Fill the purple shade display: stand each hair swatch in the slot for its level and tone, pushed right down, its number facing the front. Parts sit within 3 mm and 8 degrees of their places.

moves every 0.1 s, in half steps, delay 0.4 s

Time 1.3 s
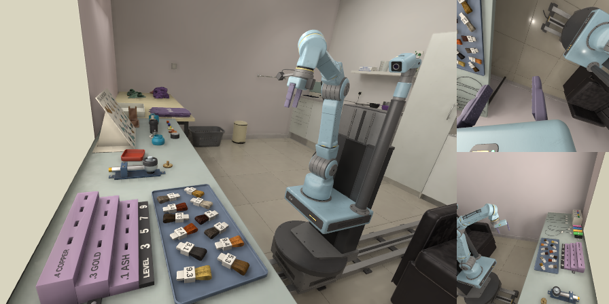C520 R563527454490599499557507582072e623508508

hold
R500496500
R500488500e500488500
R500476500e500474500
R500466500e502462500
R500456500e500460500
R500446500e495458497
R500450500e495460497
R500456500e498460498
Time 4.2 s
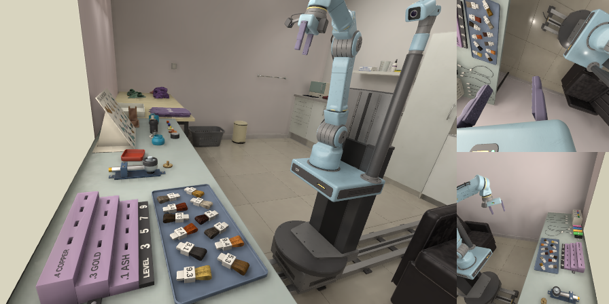C520 R563483454490599499557507582072e623463508

B512500511
B524500521
B536500532
B546498541
B554496548
B558495553
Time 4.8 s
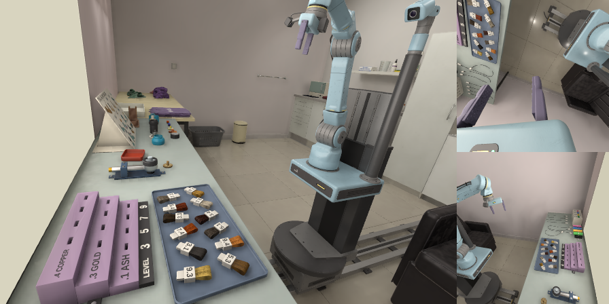C520 R562482451490599499556507583072e621463507

B560493556
B557490554
B551488549
B545488545
B534490536
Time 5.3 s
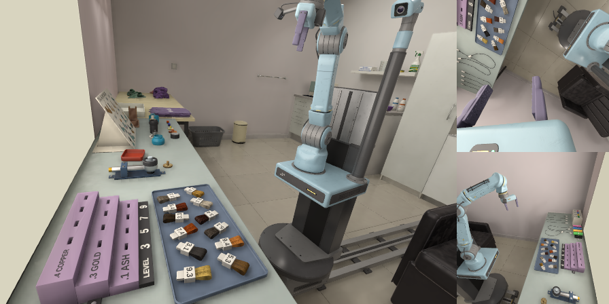C520 R550483427490599497540507591072e601463493

B515495526
B502499515
hold
hold
hold
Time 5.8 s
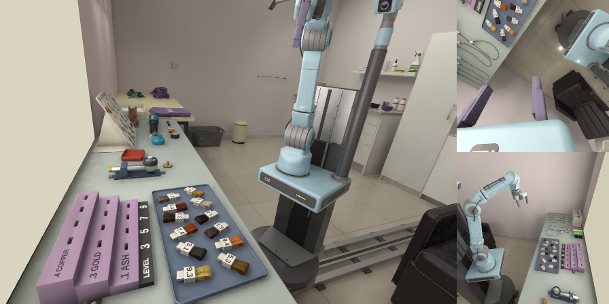C520 R542483407491600496525506597072e580464478

hold
hold
R496506499500504500465
R490514498498510502500
R474536496495524503500
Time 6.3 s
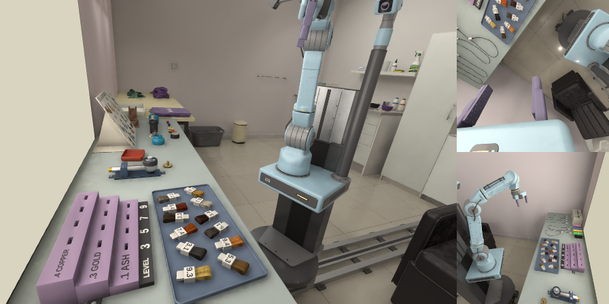C520 R545482406491599495523507597072e580463478

R456558495493538505500
R440582493489552506500
R430598491484564507500
R426600490482568506500
R424604490480570506500
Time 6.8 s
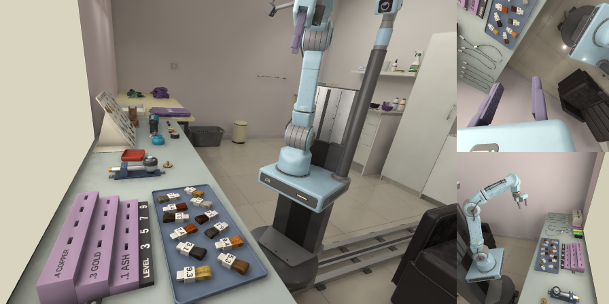C520 R541488406489599494535509593044e580463479

R422606489478570506500
R424606490478568506500
R424606490476568505500
R424604490474568505500
R424604492472566504500
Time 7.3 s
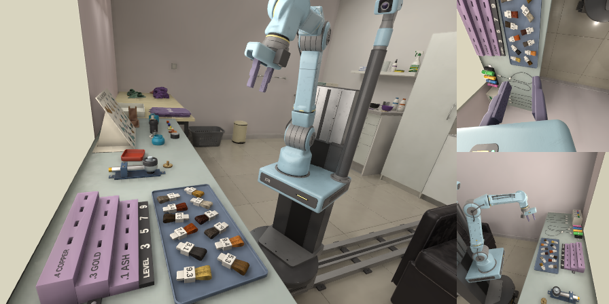C520 R522515404478597490581524554037e578464479

R422606489471566504500
R422606489469566502500
R424604490469564502500
R424606490467564501500
R424606490465562501500
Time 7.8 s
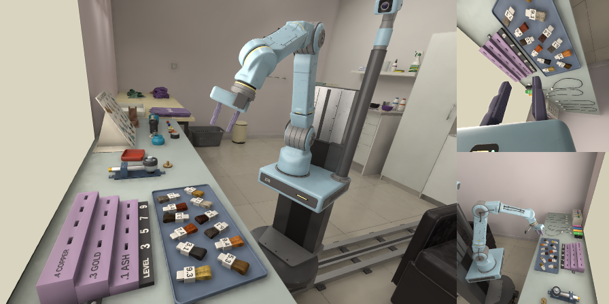C520 R501544401466593485594532489037e569467470

R426602490463558500500
R430598491465554501500
R441592491469548500500
R455578492476536499500
R470554496484524501500
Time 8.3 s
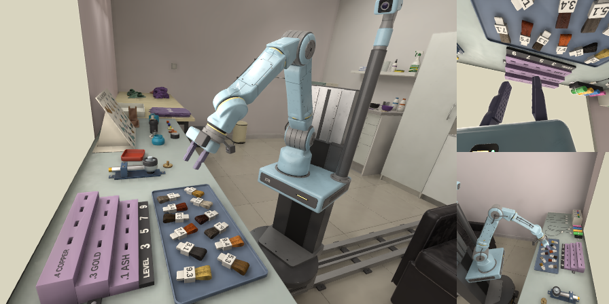C520 R481572399456588481569519430037e557478453

R484532499492512500500
R495516497
hold
hold
hold
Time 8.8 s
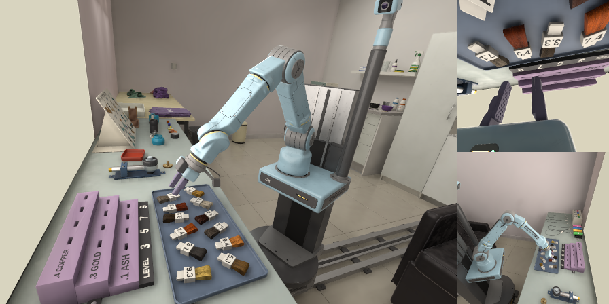C520 R469593398449583478541501409037e546492439

hold
R500510498
R501520496
R501530494
R503536495
R503536495
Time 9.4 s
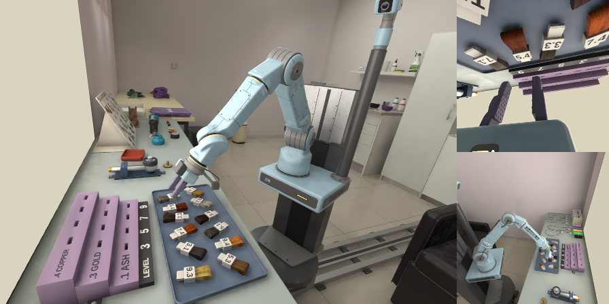C520 R468594397449583478540500408037e545493438

R503534497502502498500
R500526498
R500522500500500500500
R498512502
R500506500
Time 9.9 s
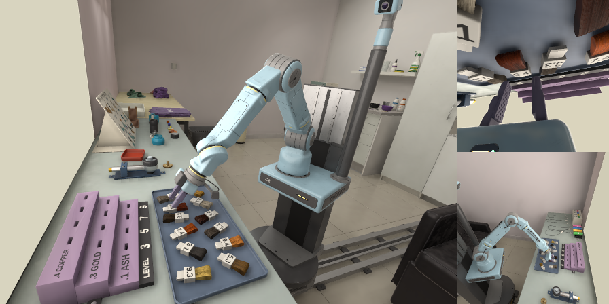C520 R469603396449583478540500408037e543498434

hold
R500500500
R500500502500500500483
hold
R500500500
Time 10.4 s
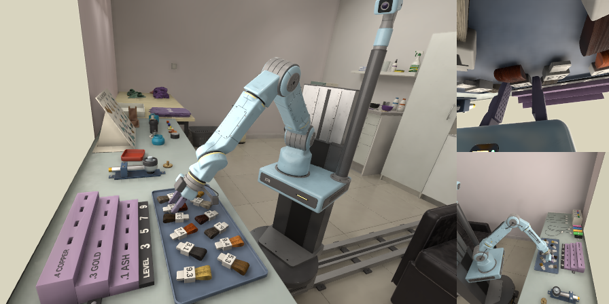C520 R469607396449583478539500408037e542501431

hold
hold
hold
hold
hold
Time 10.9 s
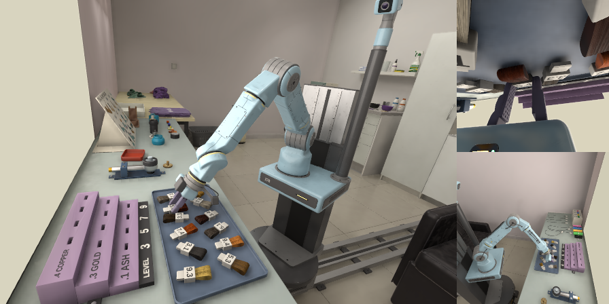C520 R469607396449583478539500408028e542501431

R500492500
R500482500
R500472500
R500468500498502500500
R495464497494508499500
R488464491486520497500
R474466480473540494500
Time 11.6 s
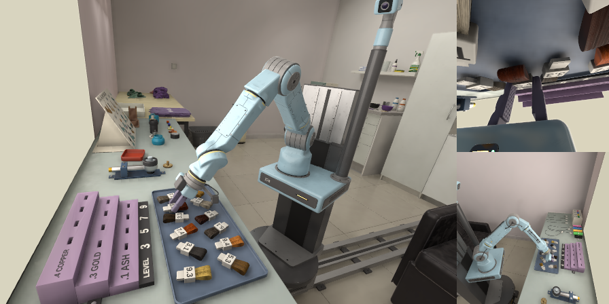C520 R469605396449583478540500408028e543500432

R461472473457560491500
R448476464443576488500
R443478459435584486500
R444482457434582486500
R441482459430582485500
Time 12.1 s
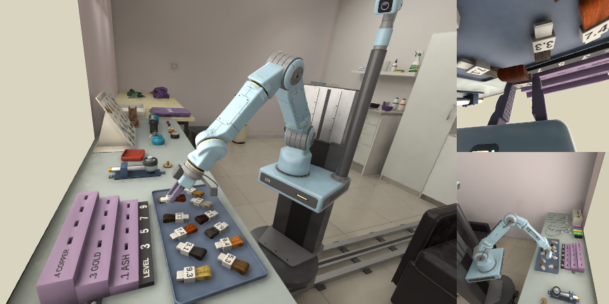C520 R466596394447582478524489403028e545497434

R443480461428580484500
R443480461426578484500
R443482459424576484500
R443482459422574481500
R447482462426568482500
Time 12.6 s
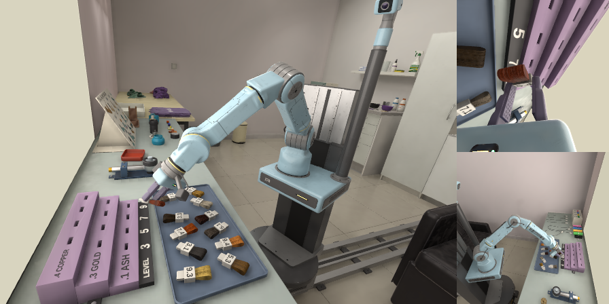C520 R451590383439575475452439437028e544506426

R452484467432560485500
R454488468435554486500
R457490470438550485500
R459492473442546485500
R462496476445542488500
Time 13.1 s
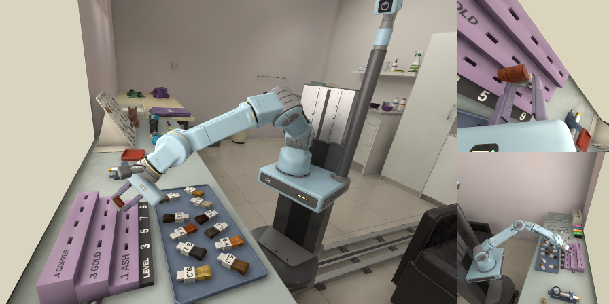C520 R435585373431566472428438531028e543524415

R464504478449538489500
R475508484463526492500
R486508491478516495500
R495504497490508498500
R498502500
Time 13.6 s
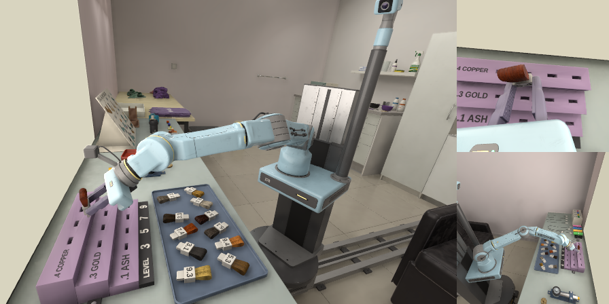C520 R424583365425559470451482585028e537542412

hold
hold
R500502502
R497504505500502500500
R497506505
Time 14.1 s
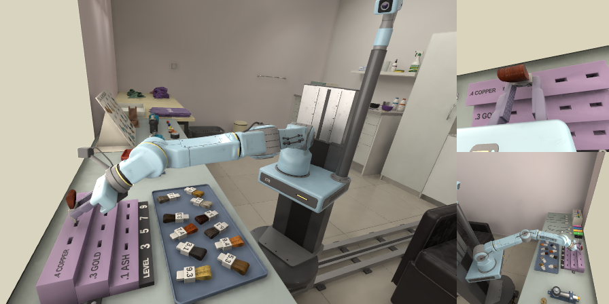C520 R420584362423556470464501593028e533549413

R497510503
R500512502
R500512500
R500510500
R498510500
R500512500
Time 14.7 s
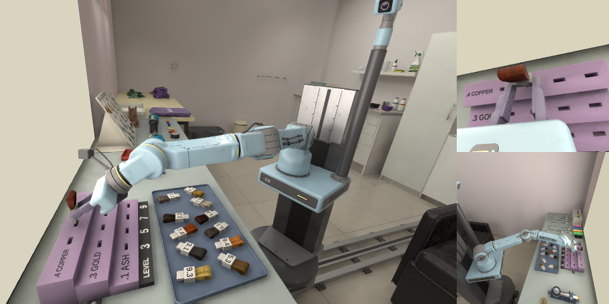C520 R419586363423556471465501594028e533550413

R500512498
R500514498
R500512498
R500514498
R500510498
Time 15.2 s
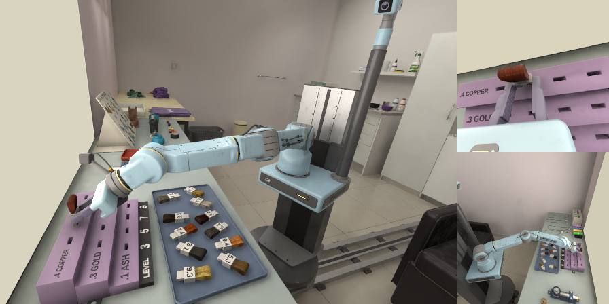C520 R419588363423556471465501594028e532551413

R500508498
R500506498500500500500
hold
hold
R500504498500500500513
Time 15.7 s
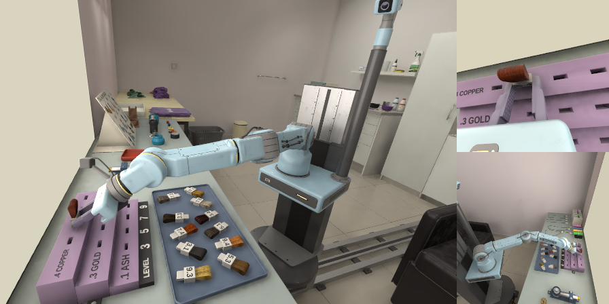C520 R419591363423556471465501594028e532552413

R500502498
R500500498
R500498500
R503494505
R508488510500500498500
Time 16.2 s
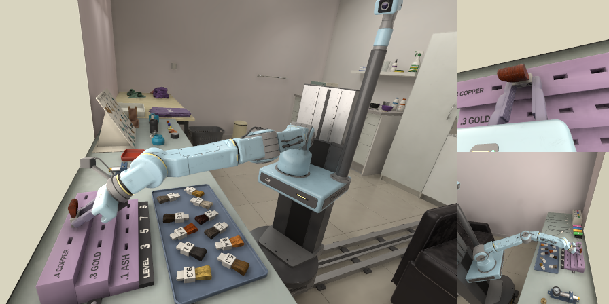C520 R419591363422556471465501594029e533552413

R519482514503500497500
R535480520506500493500
R562484528516498481500
R586490537527496469496
R604500547536494457500
